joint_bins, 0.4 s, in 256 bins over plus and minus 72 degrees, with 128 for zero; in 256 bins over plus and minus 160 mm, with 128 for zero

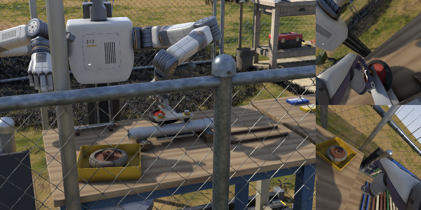R joints 99 47 -80 101 -111 82 -127, 609 -205 223, 0 0 -100, 100 0 0, 45, tips 15 17 124, 24 76 126, 6 77 125, -10 40 66, -21 39 59. L joints 106 37 -113 88 132 -101 -130, 467 208 102, 0 0 -100, 100 7 0, 12, tips 18 -28 107, 18 -64 108, 7 -45 62, -10 -42 56, -22 -42 51. Torso joints 594. Base. Camera 2090 -86 651, -94 16 -31, 17 98 -2

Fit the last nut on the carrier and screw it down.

128 128 128 128 128 128 128 118 128 128 128 128 128 128 128 128 128 128 128 128 128 128 128 136 152 121 145 137 174 194 30 128 127 127 127 127 128 128 128 132 128 128 131 128 129 129 127 128 128 128
